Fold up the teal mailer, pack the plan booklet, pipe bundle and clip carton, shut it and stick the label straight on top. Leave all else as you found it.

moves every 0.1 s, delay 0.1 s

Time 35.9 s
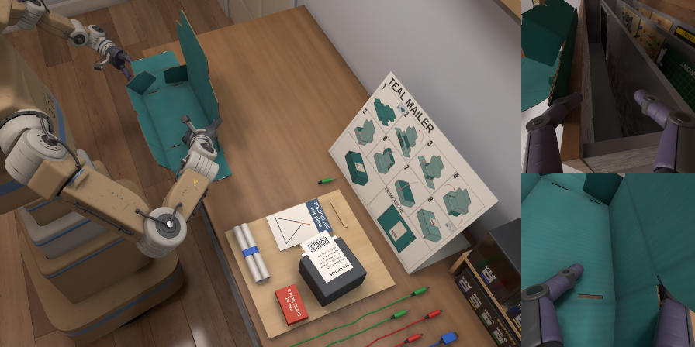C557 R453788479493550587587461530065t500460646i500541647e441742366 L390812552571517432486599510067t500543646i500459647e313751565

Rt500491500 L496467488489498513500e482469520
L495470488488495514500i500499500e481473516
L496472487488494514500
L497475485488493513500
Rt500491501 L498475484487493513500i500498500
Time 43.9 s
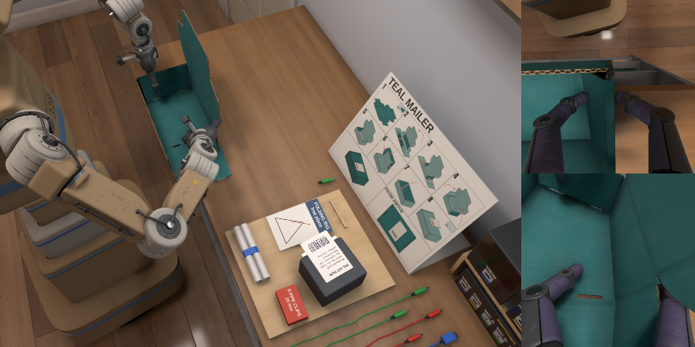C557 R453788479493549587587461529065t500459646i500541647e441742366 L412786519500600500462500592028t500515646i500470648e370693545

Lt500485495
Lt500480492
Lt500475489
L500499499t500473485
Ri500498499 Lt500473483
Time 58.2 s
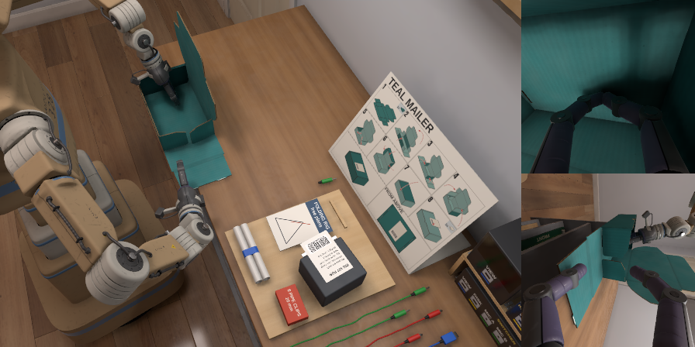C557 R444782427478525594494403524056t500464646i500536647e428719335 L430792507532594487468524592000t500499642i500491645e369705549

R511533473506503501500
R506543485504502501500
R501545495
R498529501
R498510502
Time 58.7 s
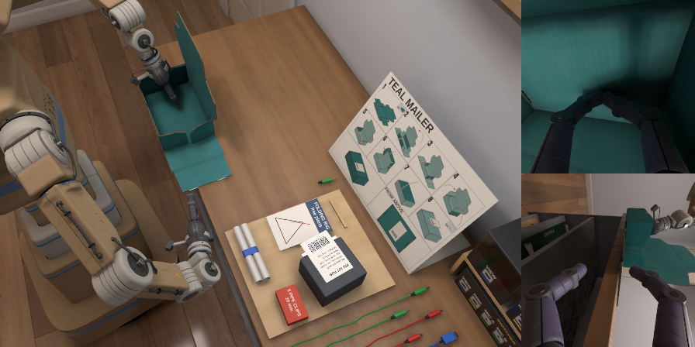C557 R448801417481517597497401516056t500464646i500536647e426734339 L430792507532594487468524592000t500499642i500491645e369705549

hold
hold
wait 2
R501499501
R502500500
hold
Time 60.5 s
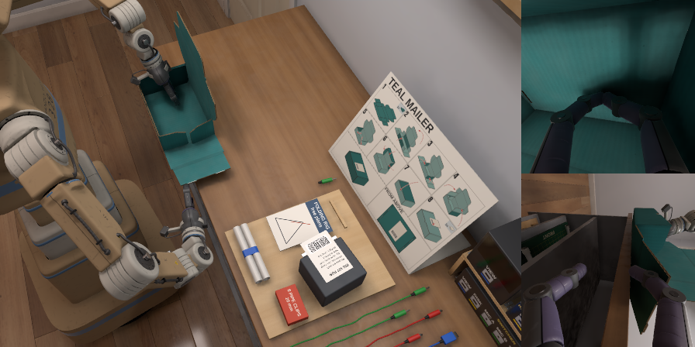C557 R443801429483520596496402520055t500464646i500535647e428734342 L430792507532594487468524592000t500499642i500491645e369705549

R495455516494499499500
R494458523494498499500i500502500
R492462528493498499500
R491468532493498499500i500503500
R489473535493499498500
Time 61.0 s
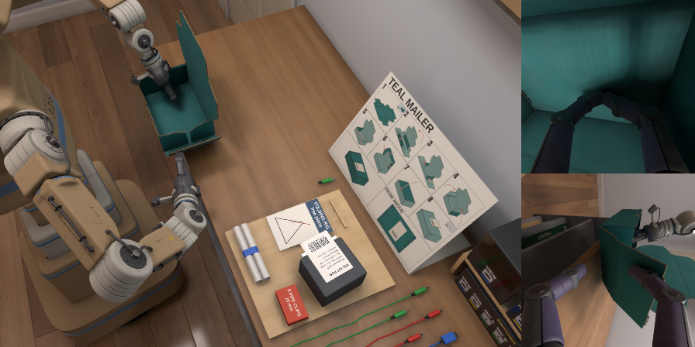C557 R441780438481532593494405532054t500464646i500534647e430718336 L430792507532594487468524592000t500499642i500491645e369705549

R488478539492498498500
R488484540490497498500i500503500
R490490537487496497500
R493496530484495496500
R495500524483494495500
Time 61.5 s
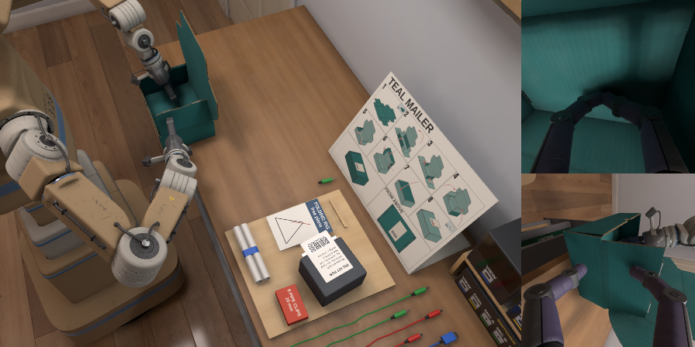C557 R436771456479546586490411545055t500464646i500536646e438722345 L430792507532594487468524592000t500499642i500491645e369705549

R495504520482494495500
R495508516482495494500
R496510513482495494500
R497512509481495494500i500502501e518489549
R497513507481496494500e515486549
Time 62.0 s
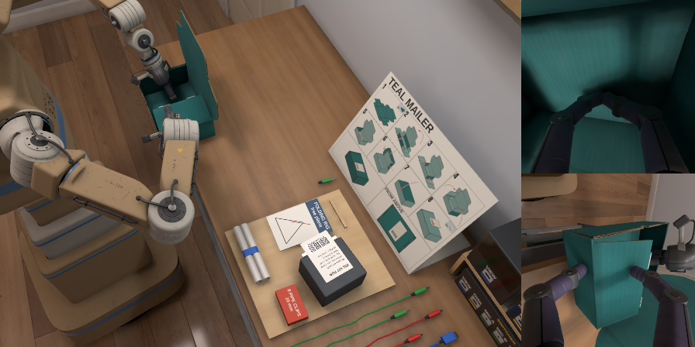C557 R433774467478574564475432569057t500463646i500537646e450722368 L430792507532594487468524592000t500499642i500491645e369705549

R497514504481497493500t500504500i500495500
R498514501481498493500t500506499i500490499e507485546
R499513498481499493500e505476545
R500511496481500492500t500505500i500490499e502471543
R500509495481501492500t500505500i500491499e498471545
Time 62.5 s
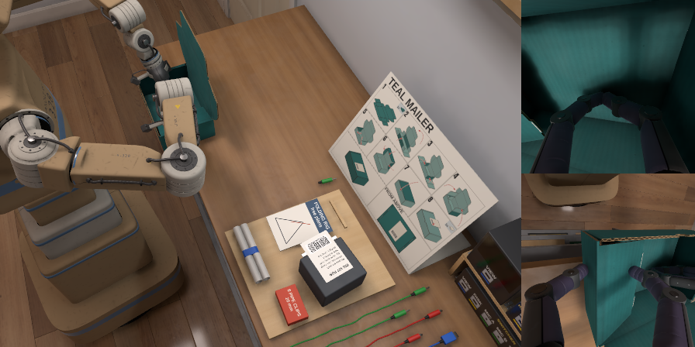C557 R433782467485592535465462585050t500467645i500534646e455714392 L430792507532594487468524592000t500499642i500490645e369705549

R501506496481500493500t500495501i500503501e493470548
R501505496482500493500e489470547
R501504496483500493500i500506501e487475545
R501502497489500495500e490485529
hold
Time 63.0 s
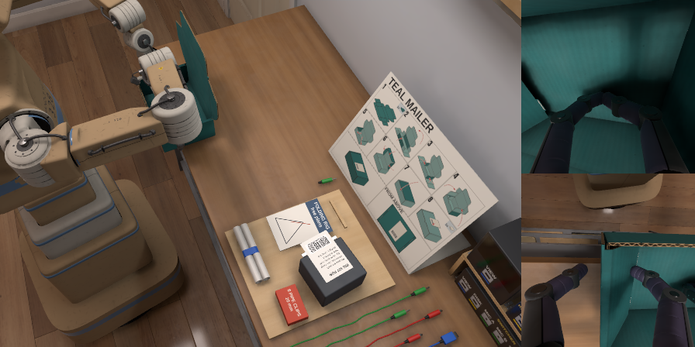C557 R435785465498600504462496592057t500464646i500537647e451698415 L430792507532594487468524591000t500499642i500490645e369705549

hold
Ri500498500
R499500499t500509500i500501500
Rt500519501
Rt500520500i500482500
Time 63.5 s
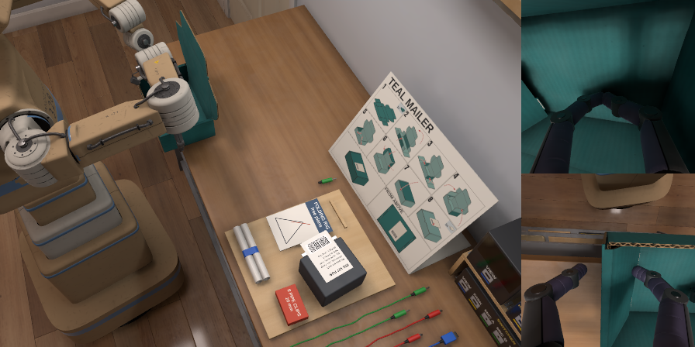C557 R435785464500600500462500592057t500466646i500539647e450697417 L430792508532594487468524591000t500499642i500490645e369705549

Rt500520498i500478500
Rt500515497
Rt500512498
Rt500516495
Rt500521492
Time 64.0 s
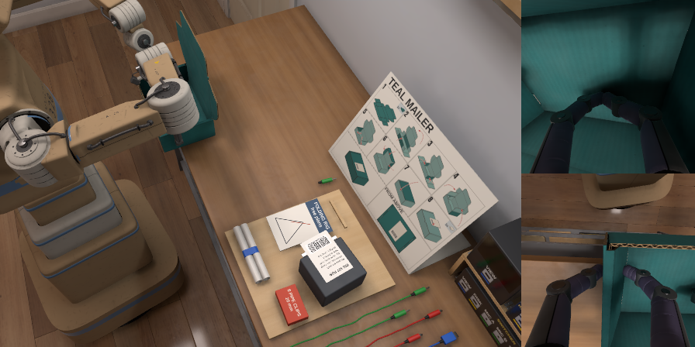C557 R435786464500600500462500593022t500488646i500526648e450697417 L430792508532594487468524591000t500499642i500490645e369705549

Rt500524489
Rt500525486i500491498
Rt500525484
Rt500524483
hold
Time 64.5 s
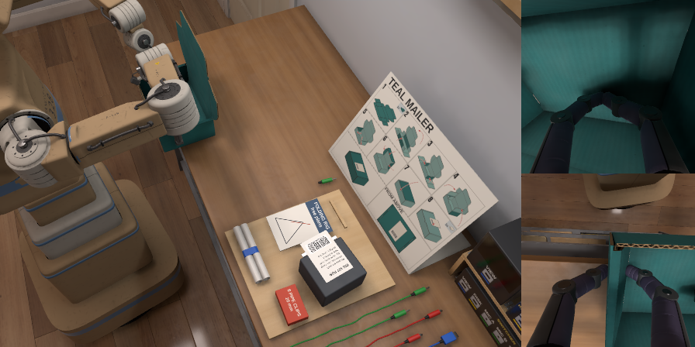C557 R435786463500600500462500593018t500495646i500530649e450697417 L430792507532594487468524592000t500499642i500490645e369705549

Rt500503499i500486496
R498498504505500502500t500514493i500466487e503497491
R499498502509500503500t500527483i500452475e508495479
R500498499511500504500t500534476i500452472
R500498499511499504500i500455474
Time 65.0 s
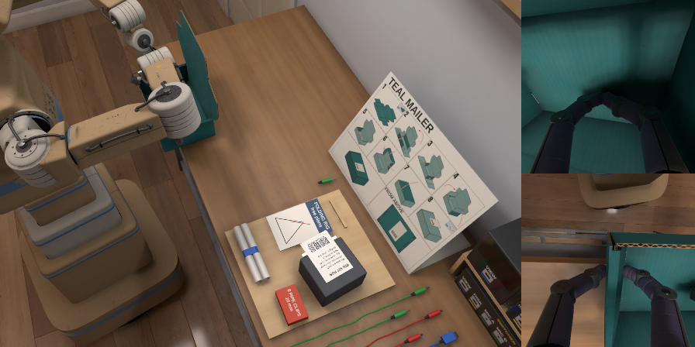C557 R435786463498600506462494592015t500492646i500524647e452696413 L430792508532594487468524591000t500499642i500490645e369705549

R499496502508499503500i500462477
Rt500530480i500465480
Rt500530479
hold
R498496504501500500500t500524484i500472485
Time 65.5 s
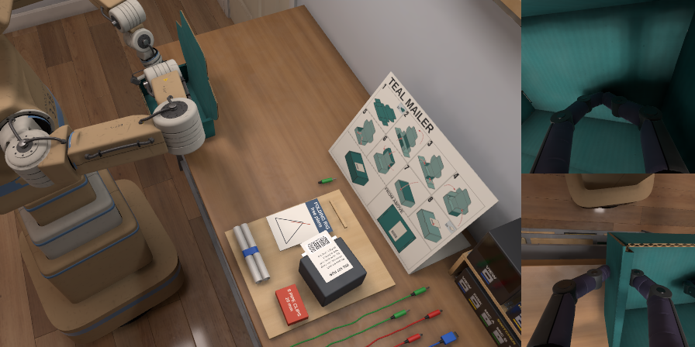C557 R436786462494599515462484591003t500497644i500516645e454698405 L430792508532594487468524592000t500499642i500490645e369705549

R498495504497500499500t500509496i500490496
R497494505493500497500t500499500i500501500
R497494506490500496500t500497500i500503500
R497493506490500495500t500498499e488485532
R500483505494500497500e489475519
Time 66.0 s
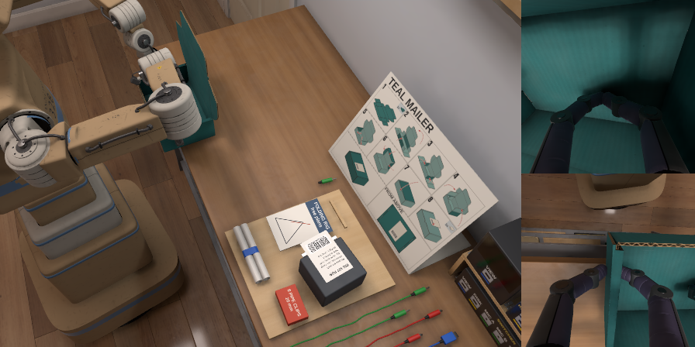C557 R435785463498600503462496592010t500491646i500517645e452695413 L430792508532594487468524592000t500499642i500490645e369705549

R504471504i500498500e490469507
R506465504t500504498i500495500e492467498
R505466504t500504498e492472498
R503478503t500505498
R501491501t500495500i500499500
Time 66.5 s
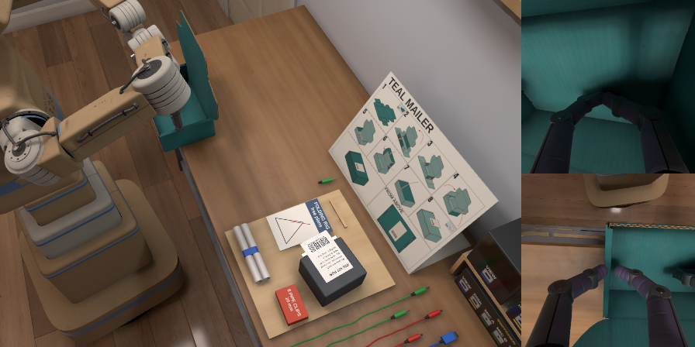C557 R438771465500600500462500592006t500493644i500515645e447681417 L430792508532594487468524591000t500499642i500490645e369705549

Rt500491501i500501501
Rt500491502i500502501
Rt500495501i500502501
hold
R499499499t500499500
Rt500499500i500501500
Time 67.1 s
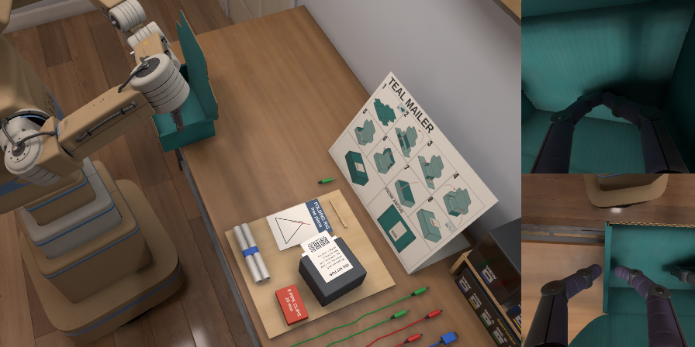C557 R438770465500600500462500592016t500483646i500516646e446679417 L430792508532594487468524591000t500499642i500490645e369705549

hold
R500499499
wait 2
R502499501500480500500t500504500i500496500
R505499502501461499500
R506499503501452499500t500504500i500496500
R505499503501452500500t500504500i500496500
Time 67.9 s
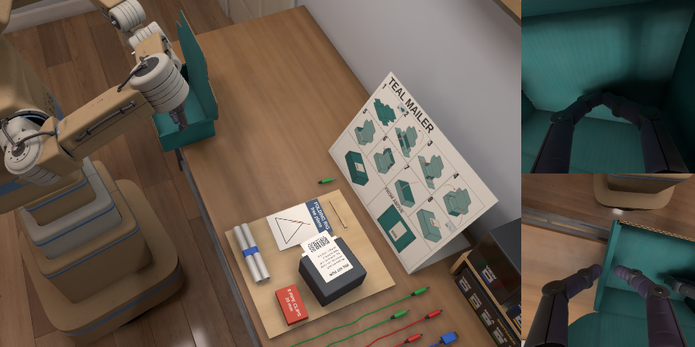C557 R439770466500600500445500583014t500485646i500515646e446679416 L430792508532594487468524591000t500499642i500490645e369705549

R506499503501452500500t500504500i500496500e496492501
R506499503502452499500t500504500i500496500e496491500
R506498503502452499500t500504500i500496500e496493501
R506499502501454499500t500504500i500496500e497495502
R505503502501462499500t500504500i500496500e498498503
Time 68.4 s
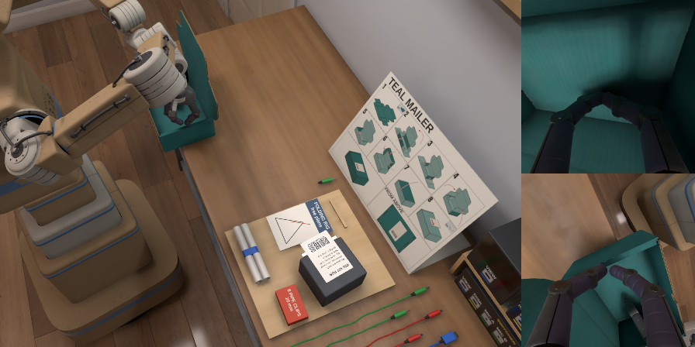C557 R442770468499600503400499503001t500491646i500509646e444675417 L430792508532594487468524591000t500499642i500490645e369705549

R503509501501473500500t500503499i500495498
R501514500500486500500t500513493i500480489
R500515500t500509496i500486494
R499514499t500517491i500473485
Rt500527483i500460472
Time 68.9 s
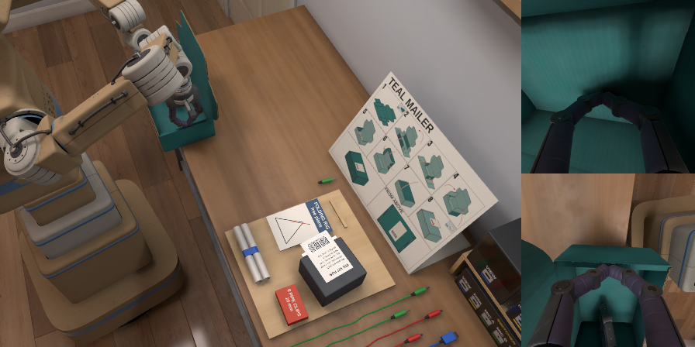C557 R444773469499600503408501461000t500495644i500506645e444675418 L430792508532594487468524591000t500499642i500490645e369705549

Rt500529480i500458467
Ri500458468
Rt500528481 Li500544469
R498505498t500523485i500463474 L498497500t500480487i500540474
R498494498t500507495i500483490 L498477500t500497497i500521490e501482499
R499489498501511500500t500489501i500507500 L498458499t500515503i500497499e498470501
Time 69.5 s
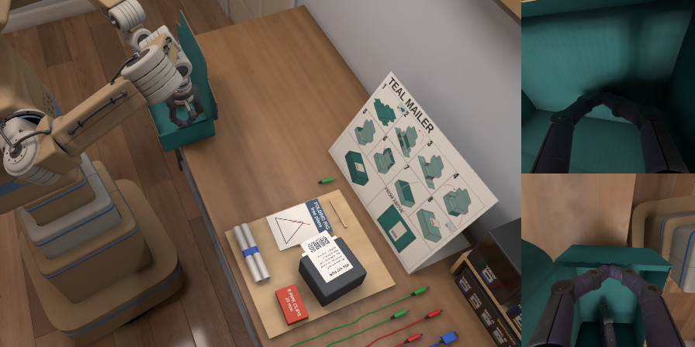C557 R444773469499600503408500461000t500496643i500506644e444676419 L430792508531594487467524592000t500499642i500490646e369705549

R499489498504528499500t500484502i500514502 L497448498t500520504i500489501e496466501
R499494498505539498500 L495453505503500502500e496468499
R500499499504542498500t500492502 L493464515506499504500e498472494
R502500500504543498500 L491477526509498506500t500503500
R502500500505543498500i500502500 L488492534511497509500
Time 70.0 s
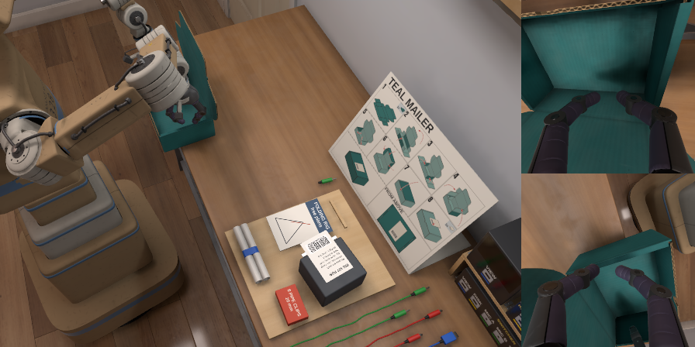C557 R445770468503600507400503502020t500481645i500517646e445676414 L429772509530595490467520592020t500519646i500482646e367689549

R501500500505544498500e501504502 L488506531511497508500
R501500500504543498500 L491519521508498506500
R501499501505543498500 L494529512505499503500
R501500501505542498500 L497533505
R500507500503531499500 L498525501501500500500
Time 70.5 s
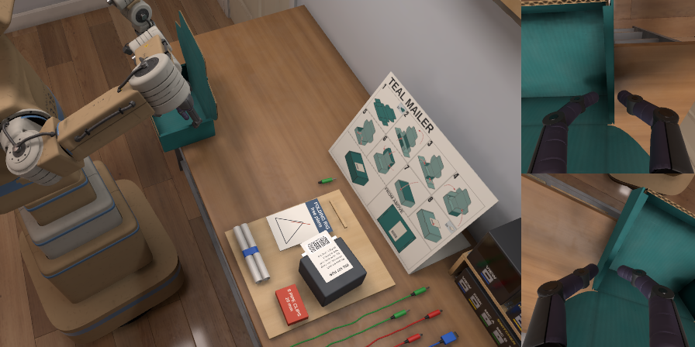C557 R447770469513599509431503573024t500479646i500520646e446678415 L424774524519598506462501592024t500520646i500480647e369689546

R499518499501515499500
R499525499 L499501499
R499527499e502517508
R499520500
R499509500
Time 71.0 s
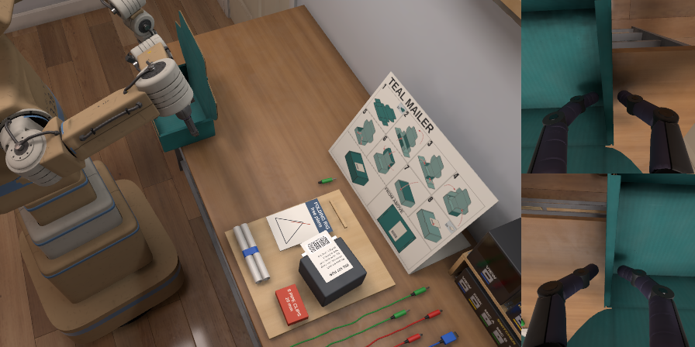C557 R447780469518598507462500593024t500479646i500520646e447685419 L424783524518598508462500592024t500520646i500480647e370693546

hold
hold
Rt500502500i500499500 Lt500499500i500502500
Rt500505500i500496500 Lt500495500i500506500
Rt500505500
Rt500505500i500496500 Lt500495500i500506500
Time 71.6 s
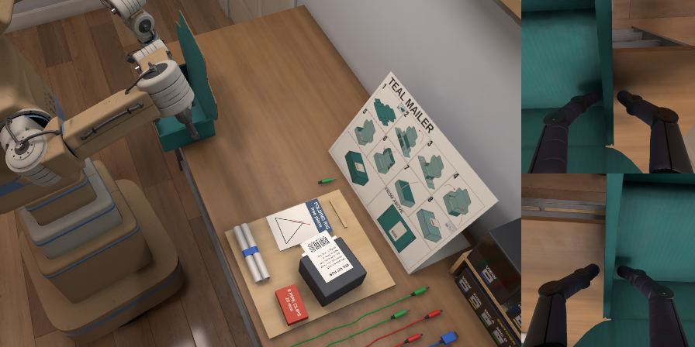C557 R447783469518598507462500592023t500480646i500519646e447686420 L424783524518598508462500592023t500520646i500481647e370693546

Rt500505500i500496500 Lt500495500i500506500
Rt500505500i500496500 Lt500495500i500506500
Rt500505500i500496500 Lt500495500i500506500
Rt500503500i500495500 Lt500499499i500503498
Rt500501499i500499500 Lt500486493i500521489
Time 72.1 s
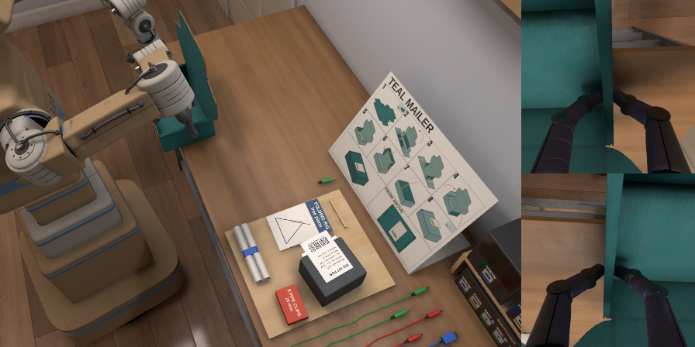C557 R447783469518598507462500592008t500488647i500513647e447686420 L424783524518598508462500592007t500512647i500489648e370693546

Rt500514493i500481491 Lt500475485i500536475
Rt500526485i500466478 Lt500469480i500543467
Rt500532479i500457468 Li500542468
hold
Rt500530480
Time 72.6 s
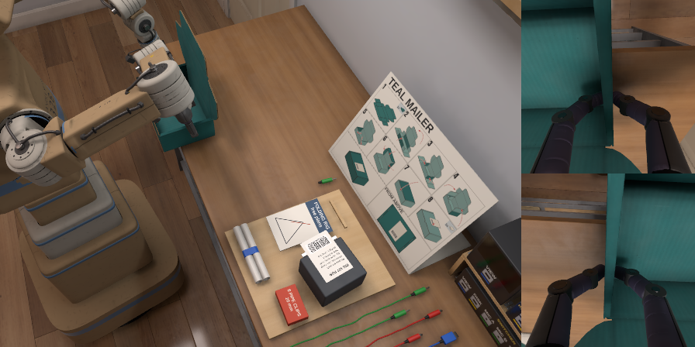C557 R447783469518598507462500592003t500491645i500511646e447686420 L424783524518598508462500592003t500510645i500491646e370693546

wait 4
R498498500
hold
L499498499
hold
hold
hold
R499495500e503506498 L499496499
R499488500e506508495 L499489499e500503501
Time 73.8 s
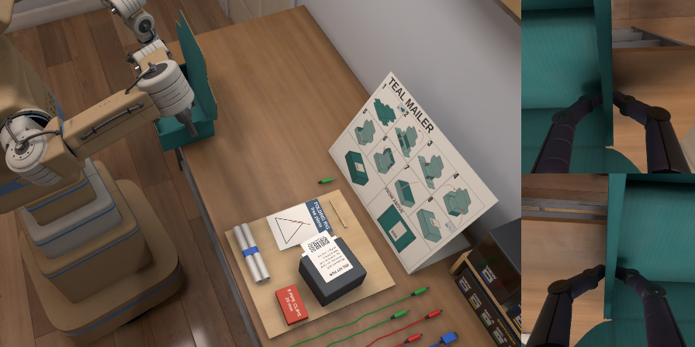C557 R447783469518598507462500592003t500491645i500510645e447686420 L424783524518598508462500592002t500510645i500491646e370693546

R499480500e506506494 L499480499e500501502
R498475500e505501495 L499475499e499498501
R498472500e503499497 L499472499e499494500
R499472501e501497498 L498472499e499492499
R499478500e500495499 L498478499e500492498
